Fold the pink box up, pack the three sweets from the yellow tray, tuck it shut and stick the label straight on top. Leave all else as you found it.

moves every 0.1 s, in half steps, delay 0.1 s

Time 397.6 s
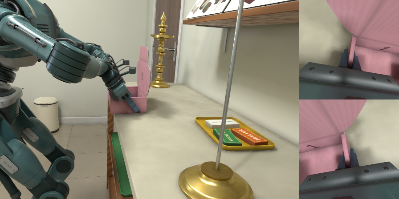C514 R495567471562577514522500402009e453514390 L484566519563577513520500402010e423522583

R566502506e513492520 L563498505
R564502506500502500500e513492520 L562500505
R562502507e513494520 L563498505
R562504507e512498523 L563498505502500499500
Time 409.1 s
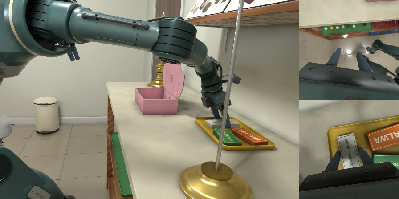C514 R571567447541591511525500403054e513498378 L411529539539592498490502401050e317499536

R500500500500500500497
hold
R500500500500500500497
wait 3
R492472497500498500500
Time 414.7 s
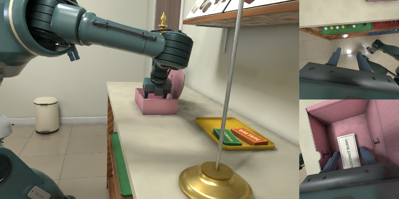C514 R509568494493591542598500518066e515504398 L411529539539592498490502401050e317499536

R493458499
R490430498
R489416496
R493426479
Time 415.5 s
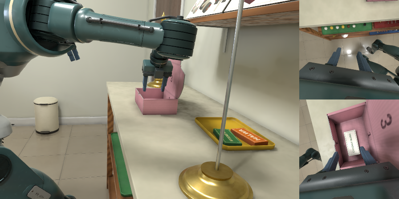C514 R508548479493591542598500518066e513495378 L411529539539592497490502401050e317499536

R525490395498498501500
R532492396496496500500
R541496396496496500500
R554500406493496499500
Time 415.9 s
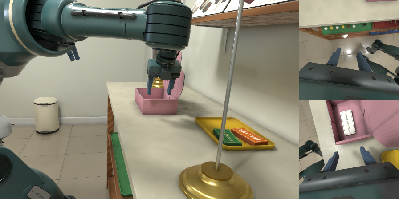C514 R514546456492591540598499520066e504489358 L411529539539592497490502401050e317499536

R570506422493494499500
R585508440493494499500
R596510450493494499500
R601510457495494498500
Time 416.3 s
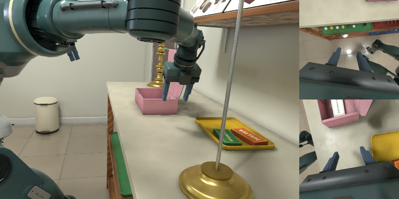C514 R530547440492593535597500524066e501487354 L411529539539592498490502401050e317499536

R604510458495494498500
R604510458495494498500
R604510458494494496500
R605510460492494497500
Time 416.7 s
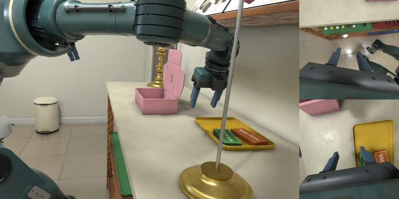C514 R552549430491594531596500528066e506490361 L411529539539592498490502401050e317499536

R605510460492494497500
R597510463494496496500e531512569 Le498500501
R580508469497496497500
R568504476497496497500
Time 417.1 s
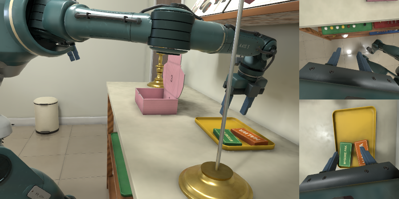C514 R573551421491596527595500532066e512493375 L411529539539592498490502401050e317499536

R560506478495498498500
R540504487497498497500
hold
hold
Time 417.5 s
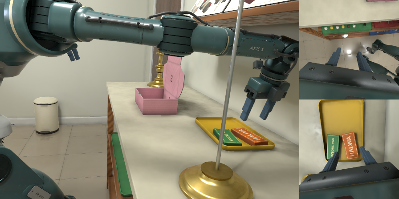C514 R583552417491596525594500534066e515495387 L411529539539592498490502401050e317499536

hold
hold
hold
R499524503500502500497
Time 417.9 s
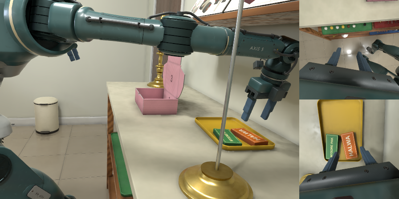C514 R583552417491597525594500534066e515495387 L411529539539592498490502401050e317499536

R497548508
R495554509500502500500
R495544509
R497536508
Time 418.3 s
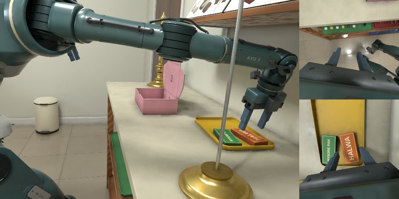C514 R582562418492597525595500532063e515499388 L411529539539592498490502401050e317499536

R498530510
R499524507
R497518503
R499510503
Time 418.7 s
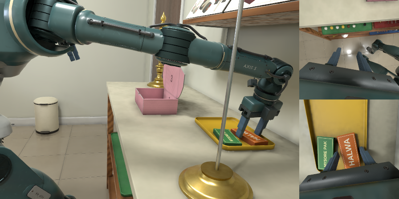C514 R582567420492597525595500533063e515501390 L411529539539592498490502401050e317499536

hold
hold
hold
R500500500500500500497
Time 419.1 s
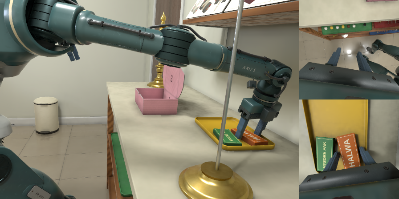C514 R582568420492597525595500533063e515502390 L411529539539592498490502401050e317499536

hold
R500500500500500500497
hold
R500500500500500500497
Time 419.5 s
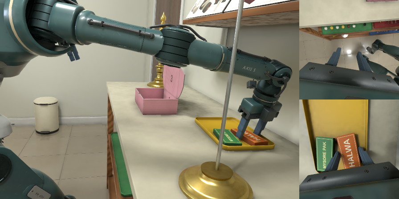C514 R582568420492597525595500533057e515502390 L411529539539592498490502401050e317499536

hold
R500500500500500500497
hold
R499500498500500500497
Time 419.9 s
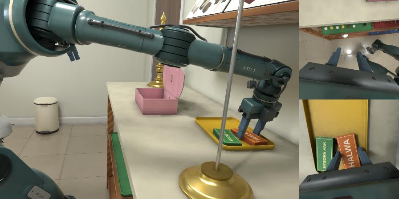C514 R582568420492597525595500533052e515502390 L411529539539592498490502401050e317499536

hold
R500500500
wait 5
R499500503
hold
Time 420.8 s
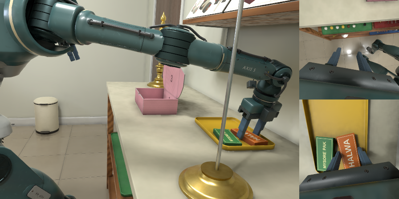C514 R582568420492597525595500533051e515501390 L411529539539592498490502401050e317499536

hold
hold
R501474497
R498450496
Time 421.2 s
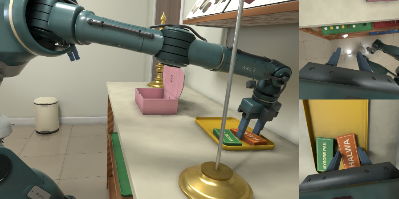C514 R582566420492597525595500533051e515501389 L411529539539592498490502401050e317499536

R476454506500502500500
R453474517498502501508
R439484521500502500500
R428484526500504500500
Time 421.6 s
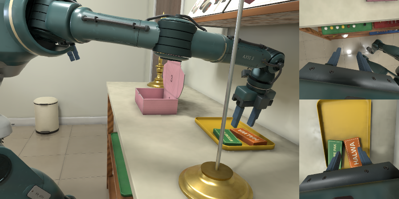C514 R574559423493597524595499531050e512496375 L411529539539592498490502401050e317499536

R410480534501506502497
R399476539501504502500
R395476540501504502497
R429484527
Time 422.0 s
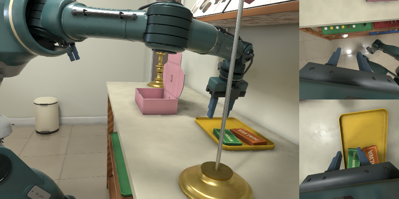C514 R553554431494597525596499527044e507491363 L411529539539592497490502401050e317499536

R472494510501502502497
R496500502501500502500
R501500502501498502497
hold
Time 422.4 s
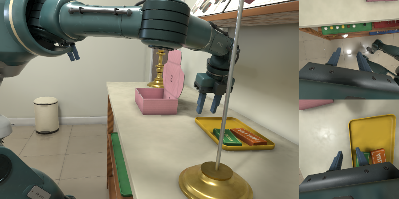C514 R550553432493597525596500527038e506491362 L411529539539592498490502401050e317499536

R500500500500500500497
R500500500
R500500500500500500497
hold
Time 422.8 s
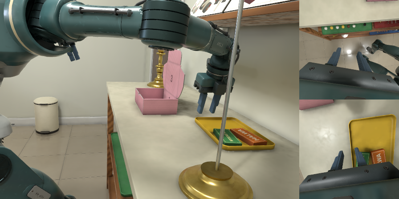C514 R550553432493597525596500527032e506491362 L411529539539592498490502401050e317499536

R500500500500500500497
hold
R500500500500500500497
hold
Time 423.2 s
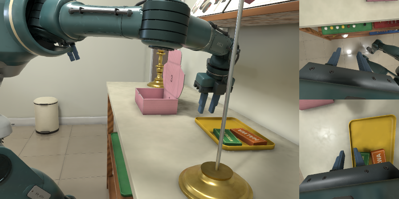C514 R550553432493597525596500527026e506491362 L411529539539592498490502401050e317499536

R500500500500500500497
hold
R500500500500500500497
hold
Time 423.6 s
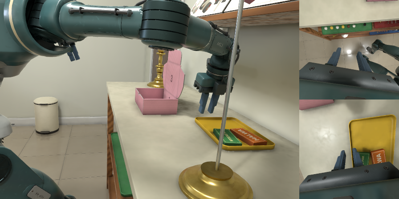C514 R550553432493597525596500527020e506491362 L411529539539592498490502401050e317499536

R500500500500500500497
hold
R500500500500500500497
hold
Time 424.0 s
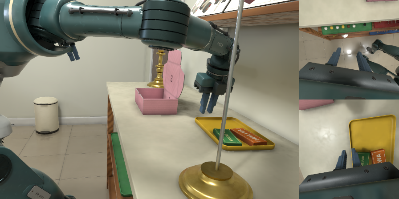C514 R550553432493597525596500527014e506491362 L411529539539592498490502401050e317499536

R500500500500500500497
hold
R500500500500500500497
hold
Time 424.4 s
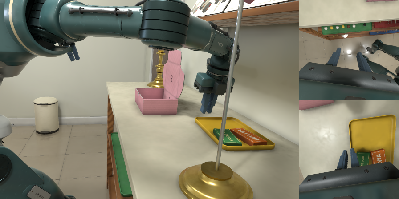C514 R550553432493597525596500527006e506491362 L411529539539592498490502401050e317499536

R505500498500500500540
R532500483500498500540
R562500468500498500540
R576500459500498500540
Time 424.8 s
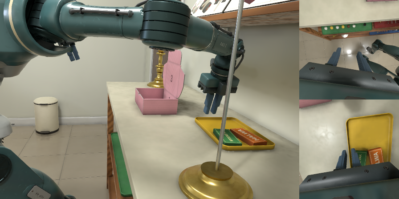C514 R557553429493597525596500528024e507491364 L411529539539592498490502401050e317499536

R576500459500496500538
R577500461500496500500
R577500461499496498500
R571500464
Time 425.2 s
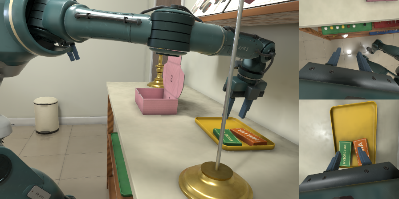C514 R573553420492597525595500531060e511495373 L411529539539592498490502401050e316499536

R565498469499498498500
R548500476
R523500488
R507500497
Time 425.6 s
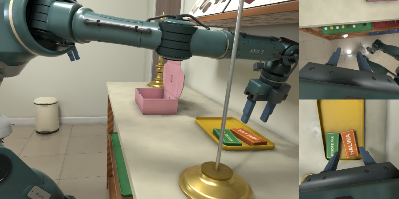C514 R583553414491597525595500532062e514497384 L411529539539592498490502401050e317499536

hold
R501500502500500500500
hold
hold
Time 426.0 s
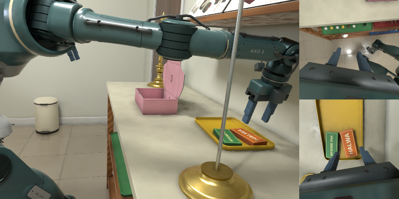C514 R583553414492597524595500532062e514497385 L411529539539592498490502401050e317499536

R498524510
R495548522
R494554525500498500500
R495544518
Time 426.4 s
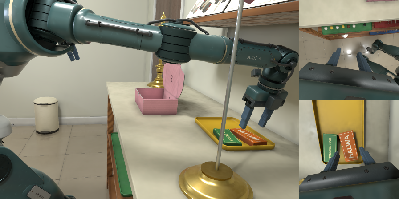C514 R582561418492597524595500532062e514500387 L411529539539592498490502401050e317499536

R496536511
R497530508
R498524505
R498518505
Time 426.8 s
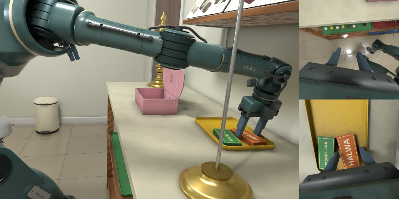C514 R582567420492597524595500532062e514503388 L411529539539592498490502401050e317499536

hold
hold
R500500500
hold
R500500500500500500497
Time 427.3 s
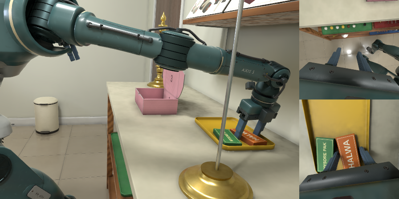C514 R581569420492597524595500532062e514503389 L411529539539592498490502401050e317499536

hold
R500500500500500500497
hold
R500500500500500500497
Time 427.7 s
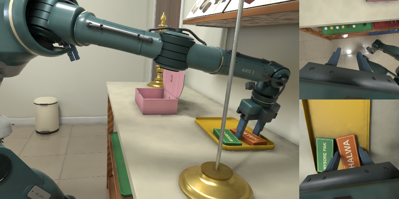C514 R581569420492597524595500532056e514503389 L411529539539592498490502401050e317499536

hold
R500500500500500500497
hold
R500500500500500500497
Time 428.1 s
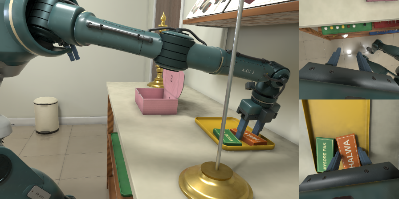C514 R581569420492597524595500532051e514503389 L411529539539592498490502401050e317499536

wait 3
R502476499
R499452498
R486444502e496470458
R471452509500502500500e493468444
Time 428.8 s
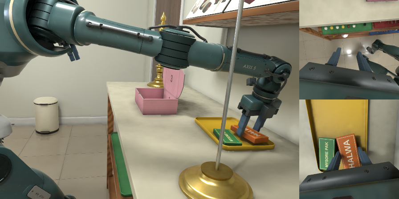C514 R581562420492597524595500532051e514500384 L411529539539592498490502401050e317499536

R447466519500504500500
R426478526500504500500
R413482530501504502500
R408482535501504502500
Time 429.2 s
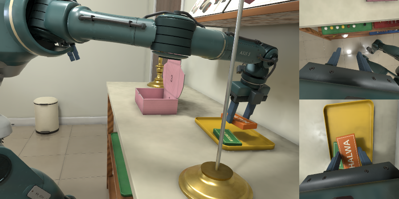C514 R568556425493597524595500530051e510494369 L411529539539592497490502401050e317499536

R408482535500504500500
R408482535500504500500
R409482536501504502500
R409482536501504502500
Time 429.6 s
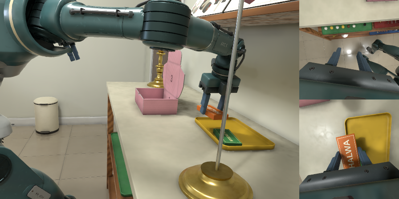C514 R549552433494597525596499527051e505490360 L411529539539592498490502401050e317499536

R409480536501504502500
R408480535500504500500
R411482536500504500500
R413484541501506502500
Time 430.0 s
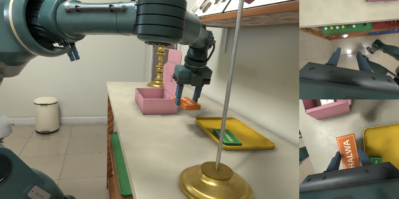C514 R529548441495597525597499523051e504488358 L411529539539592498490502401050e317499536

R426490564501506502500
R442496590500504500500
R451500605498504501500
R457504609e539534601
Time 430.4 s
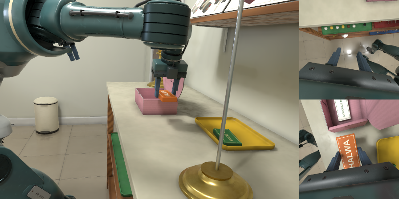C514 R514546456495597525598500520051e510495371 L411529539539592498490502401050e317499536

R466506610501502502500
R474508613
R476514614
R477512611
